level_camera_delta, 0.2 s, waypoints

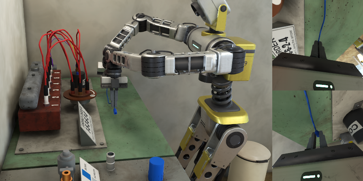R -131 540 1546, -11 89 45, -99 -6 -13, 12. L -73 535 1240, 4 97 -23, 98 0 19, 2. Base. Camera 608, 2 35 94, 100 -4 0

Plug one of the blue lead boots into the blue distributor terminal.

R490450490470516510488 L490440510528500505498 B500500500
